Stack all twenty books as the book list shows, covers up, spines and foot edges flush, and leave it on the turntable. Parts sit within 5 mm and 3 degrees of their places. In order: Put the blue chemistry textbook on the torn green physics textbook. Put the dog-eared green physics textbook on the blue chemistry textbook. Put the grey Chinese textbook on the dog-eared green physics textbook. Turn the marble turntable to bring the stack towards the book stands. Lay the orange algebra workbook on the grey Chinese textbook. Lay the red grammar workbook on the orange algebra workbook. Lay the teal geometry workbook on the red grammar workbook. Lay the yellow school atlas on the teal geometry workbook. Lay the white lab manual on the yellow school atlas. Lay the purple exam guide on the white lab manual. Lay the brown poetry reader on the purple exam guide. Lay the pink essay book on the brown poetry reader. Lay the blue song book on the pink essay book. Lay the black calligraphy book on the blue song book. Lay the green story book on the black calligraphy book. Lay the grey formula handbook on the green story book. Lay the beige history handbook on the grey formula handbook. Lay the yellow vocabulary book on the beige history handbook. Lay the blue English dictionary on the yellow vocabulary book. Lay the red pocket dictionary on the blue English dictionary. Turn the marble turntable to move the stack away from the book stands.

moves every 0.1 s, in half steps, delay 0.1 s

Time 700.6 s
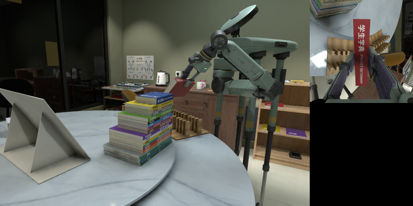C513 R539524494449574544454433559028e639535485

R475472429528490526500
R475490429526488527500
R474502430526488527500
R472506431528488526500
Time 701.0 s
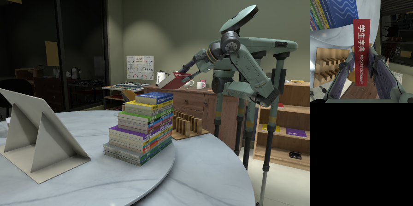C513 R534518479433554552464416541028e635542484

R467506431529488528500
R466506432529488528500
R466506432526490527500
R465506435525490525500
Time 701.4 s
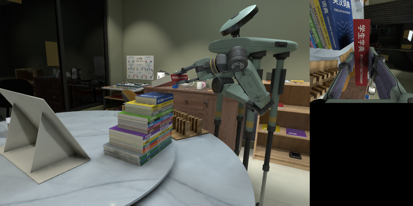C513 R528520465421529554479405521028e629552484

R468506445523490522500
R475504461517492516500
R486500478510496510500
hold
